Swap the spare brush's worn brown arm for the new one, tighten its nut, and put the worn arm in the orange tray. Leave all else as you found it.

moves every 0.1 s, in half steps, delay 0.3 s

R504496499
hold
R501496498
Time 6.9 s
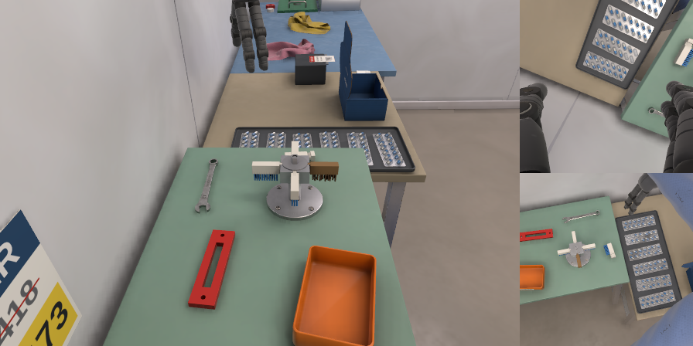C536 R493571471501600500529500404152t500408677i515590678m485590678e603464474

R501496498
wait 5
R503496497t500501500i500499500m500499500
R505498490500504500500t500509500i500491500m500491500
R508498479500510500500t500512500i500488500m500488500
R511500461500516500500t500511500i500489500m500489500
R515502445500524500500t500509499i500490499m500490499
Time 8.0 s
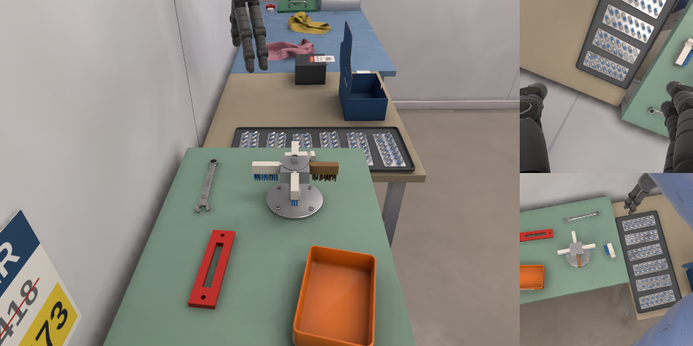C536 R493571471501600500529500404152t500408677i515590678m485590678e603464474

R519504432500530500500t500507499i500489499m500489499e503492495
R522506420500534500500t500506500i500489500m500489500e503486489
R526504417500536500500t500506500i500488500m500488500e499498498
R524506418498538501500t500507500i500488500m500488500e497514509
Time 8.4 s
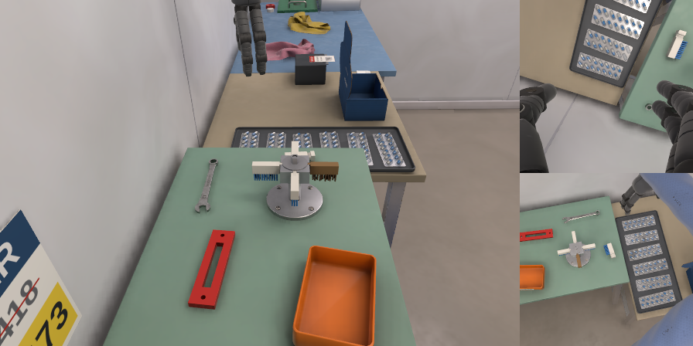C536 R495571464501600501518500402132t500422677i515576679m485576679e604465475

R522506418498538501500t500508500i500488500m500488500
R524506418498536501500t500508500i500488500m500488500
R525506415498536501500t500509500i500488499m500488499
R524506418498536501500t500509500i500488494m500488494
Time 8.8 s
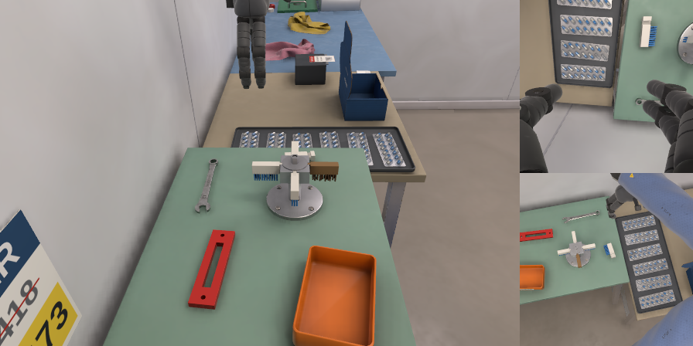C536 R499573447500600501492501400109t500430677i515561678m485561678e605463473

R523506416498536499500t500509500i500488489m500488489
R523506416498536499500t500509500i500487484m500487484
R523506416498538499500t500510499i500489487m500489487
R524506418498538501500t500512493i500490493m500490493
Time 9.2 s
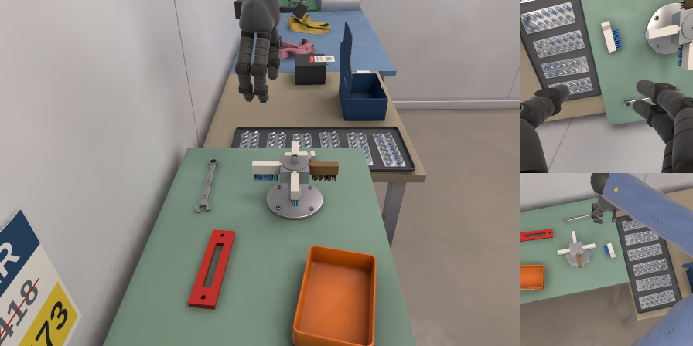C536 R504575430499600501465501406084t500440677i515547676m485547676e603465474

R524506418498538501500t500512488i500490498m500490498
R524506418498536501500t500512484i500489500m500489500
R522506418498536501500t500511488i500495500m500495500
R521508421498534501500t500509493i500495499m500495499
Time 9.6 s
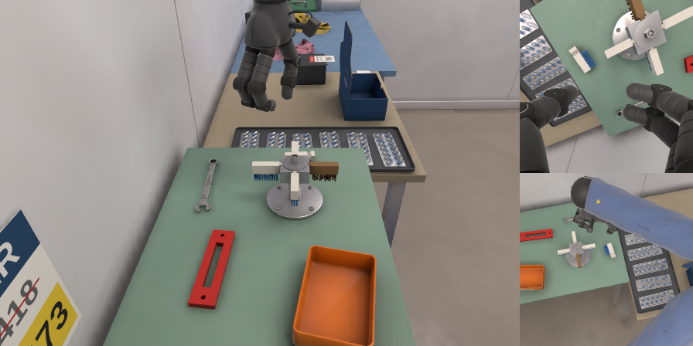C536 R508577413500600501441501419057t500453675i515532661m485532661e598465472

R518512434496530499500t500507498
R514512450496522499500t500506500i500498500m500498500e471520502
R510512470498514501500t500505500e476524509
R506510486498508501500t500504499i500499499m500499499
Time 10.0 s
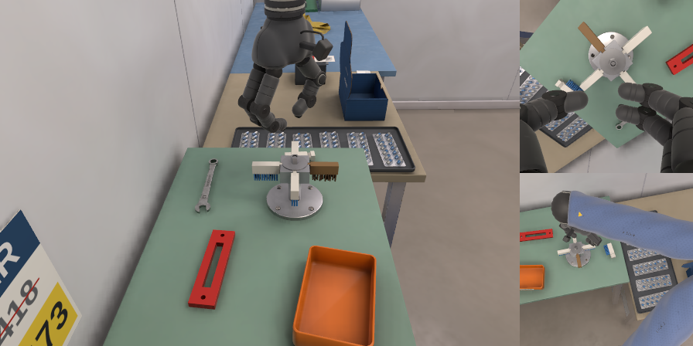C536 R513580396500600501422501437033t500467659i515523660m485523660e592464467

R504504493t500511495i500492496m500492496
Rt500502499i500499499m500499499
Rt500508497i500493498m500493498
R504498499t500498503i500504502m500504502
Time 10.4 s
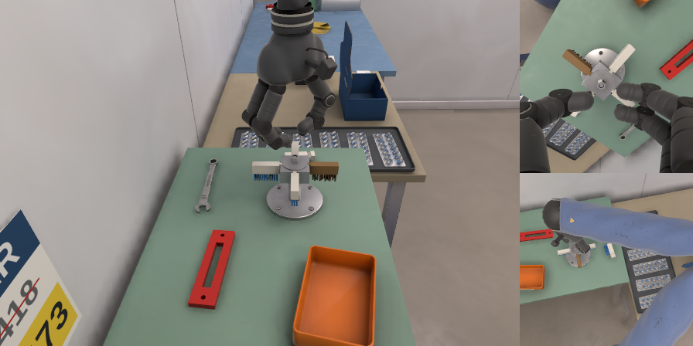C536 R514583389500600500415500447025t500474658i515521660m485521660e587466467

R504500499500498500500
R504504501500492500500
R506512500502484499500t500499501
R513526500502472499500
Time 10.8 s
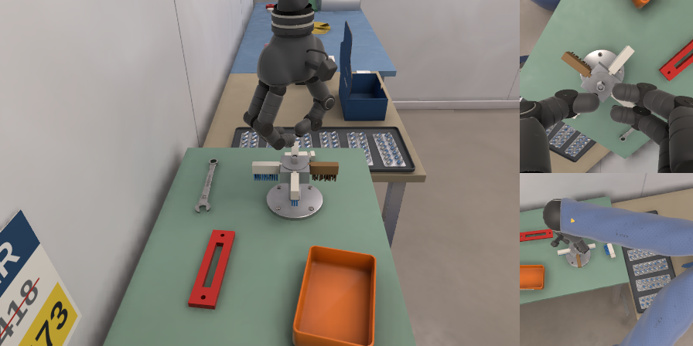C536 R514583389500600500415500447013t500481656i515516658m485516658e587467467

R517536501500462500500
R516538504500462500500
R513534502500470500500
R508528500500484500500
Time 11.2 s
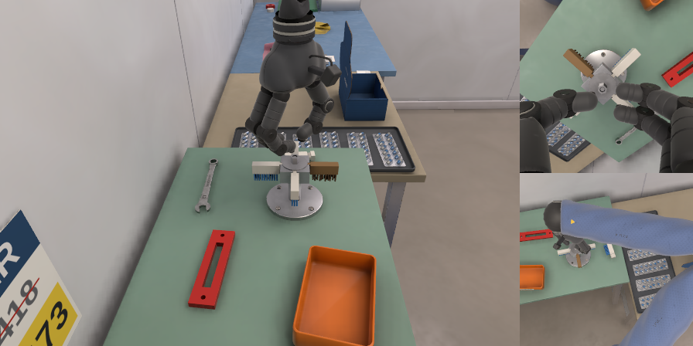C536 R515586389500600500422500437020t500478659i515520660m485520660e586467467

R504520499501494502500
R504512499
R504506499
hold
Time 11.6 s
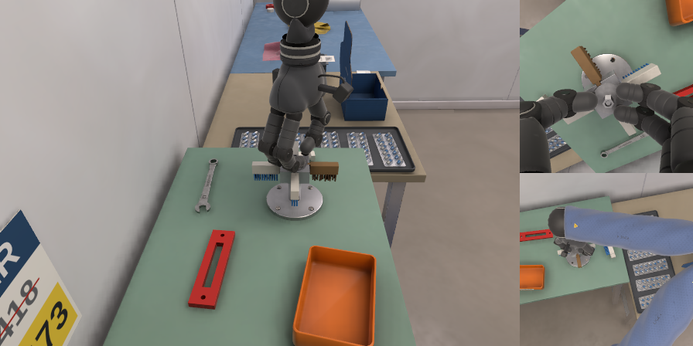C536 R518594390501600500437500422020t500478659i515520660m485520660e584470468

hold
R501500498t500505501i500496501m500496501
hold
R501498498i500496500m500496500
R501498498t500503500i500495500m500495500
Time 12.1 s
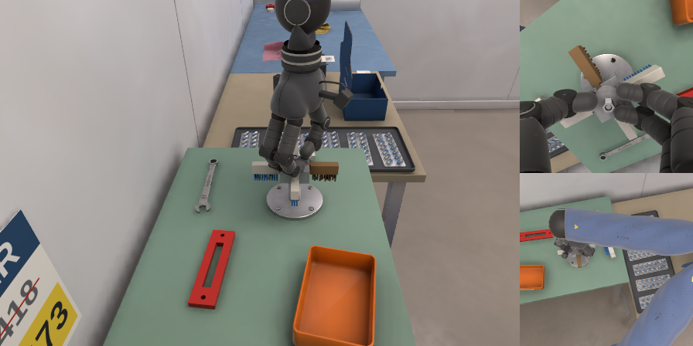C536 R518596390500600500438500422020t500478658i515520660m485520659e584470469

Rt500503500i500495500m500495500
R502498499t500503500i500495500m500495500
Rt500503500i500495500m500501500
Rt500498500i500495500
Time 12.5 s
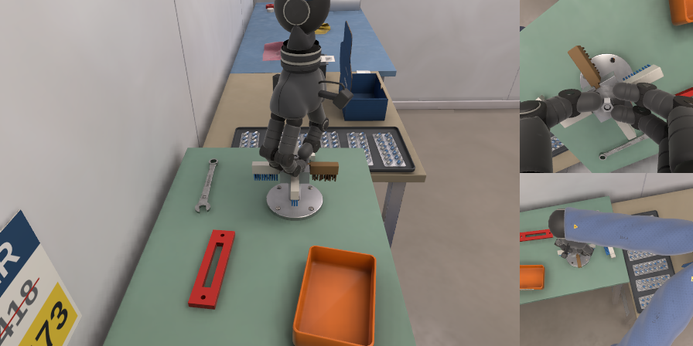C536 R518596389500600500438500422010t500483659i515516660m485516660e583470468

R502498499i500495500
R502498499500498500500t500508495i500494496m500491496
R502498499500496500500t500518489i500488492m500483492
R504496499500494500500t500525483i500484488m500478488
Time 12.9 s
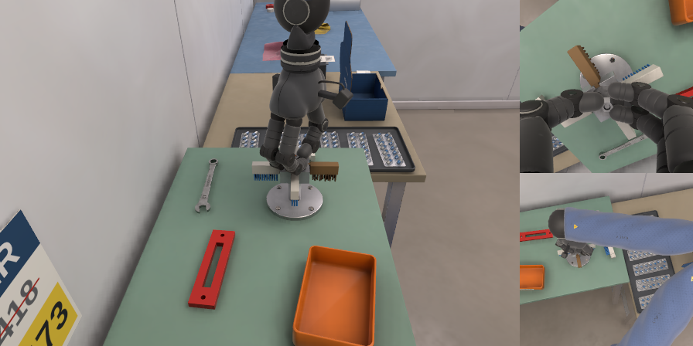C536 R518596389500600500438500422005t500485659i515510660m485515660e584470468

R503496497500490500500t500523483i500488491m500478487
R501498498500488500500t500524482i500490494m500475485
R501498498500486500500m500474485
R503498497500486500500
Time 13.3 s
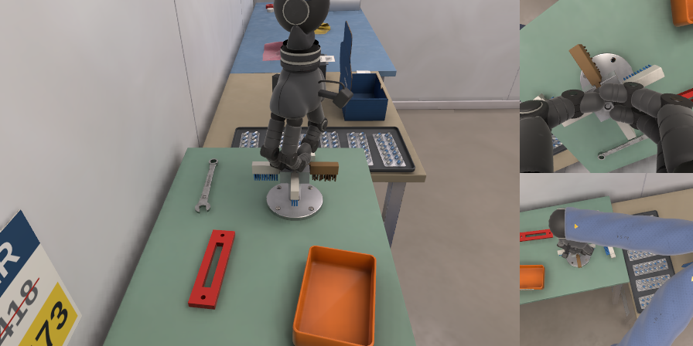C536 R518596390500600500440500420000t500487658i515500654m485515660e584470468

R503498497500482500500t500524482i500490494m500473485
R503498497500478500500
R503498497500472500500
R503500497500466500500
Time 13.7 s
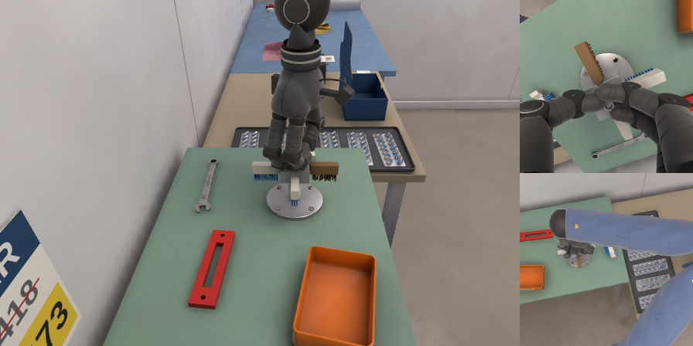C536 R518596390500600500446500416000t500488658i515499655m485516661e584470469

R505500496502456499500
R506500498501446498500
R506498498501428498500
R506498500502414499500
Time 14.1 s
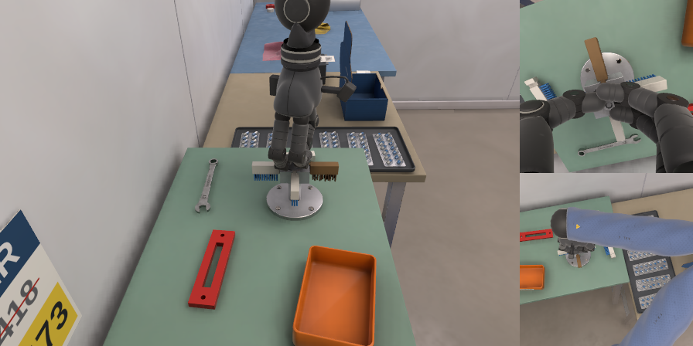C536 R517596390499600500464499407000t500488658i515498655m485515661e585470469

R508498500502406499500t500524483i500490493
R508498500502404499500
R510498499502402499500
R510498499501400502500t500524483i500488492m500488492e501496496
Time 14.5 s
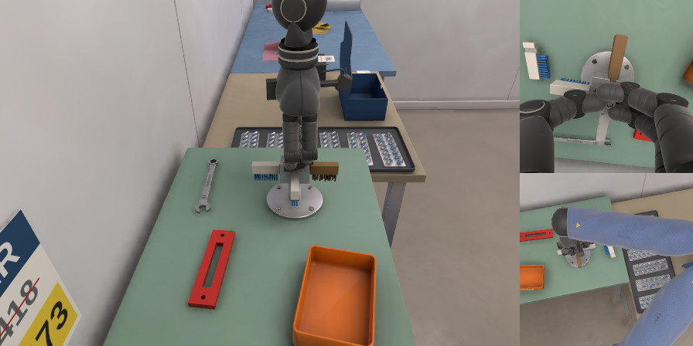C536 R517596391499600500512500401000t500489658i515498655m485512661e586468468

R510500499501400502500e501498498
R508502500501400502500m500490493e500496492
R506504498502400501500t500524483i500487492m500490493e496492487
R506504498502400501500t500522484i500488493m500492494
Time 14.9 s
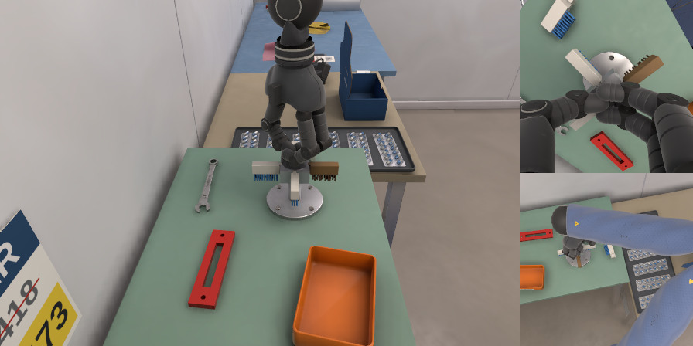C536 R516595392500600500573500431000t500492657i515498655m485498655e587465465

R506506498502398501500t500520486i500489494m500494495
R506506498502398501500t500518487i500490495m500496496
R507506496502396501500t500516489i500491496m500498498
R507506496502396501500t500515491i500493497m500500499
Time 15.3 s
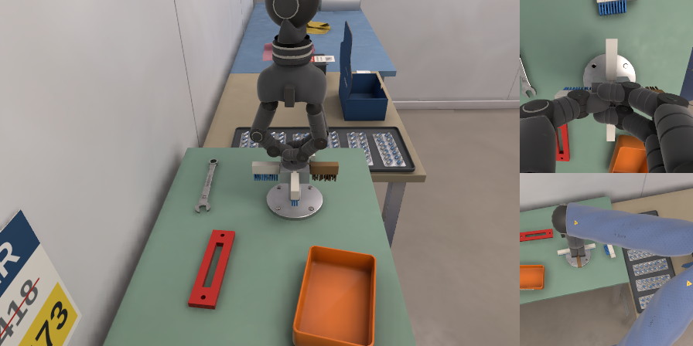C536 R514595392500600499600500495000t500493658i515499656m485495655e588462463

R508506498502394501500t500513492i500494498m500502500
R506506498501396502500t500511494i500496499m500504501
R506506500501396504500t500509495i500497499m500505501
R507506502501396504500t500506497i500499501m500507503
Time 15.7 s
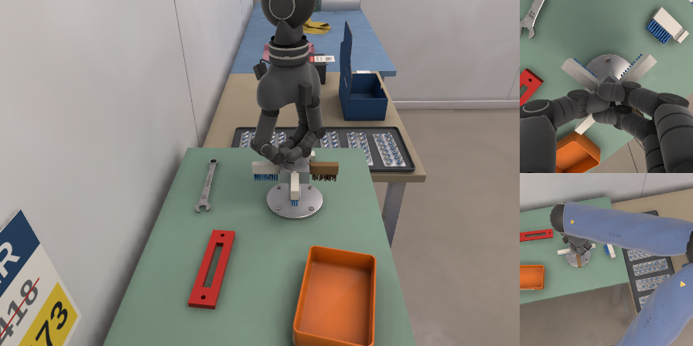C536 R514594391501600499578500563000t500493658i515499657m485494655e587458458

R507506502501396504500t500504498i500500501m500509503
R506508500501396502500i500500502
R505508503501400502500e497500497
R506508505501412502500t500504499m500509504e489532533
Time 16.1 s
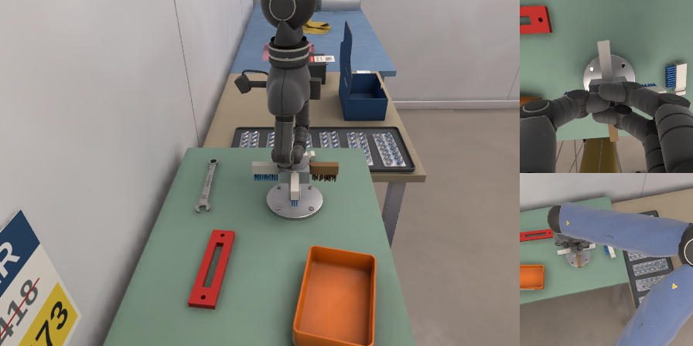C536 R514594389501600500524500597000t500493658i515500657m485494655e588454453

R504508505499432502500e484556559
R502508508499464502500e487546548
Re492524523
R500508508500498500500
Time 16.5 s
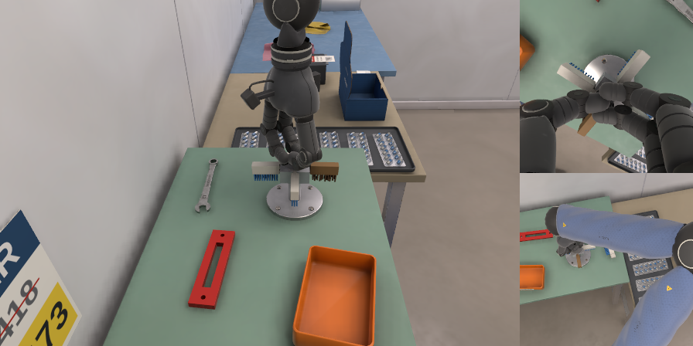C536 R515594388501600501454500589000t500492658i515501657m485494655e587453452

hold
hold
R500500508t500503499i500500501m500510504
R500494508t500498500i500506502m500515505
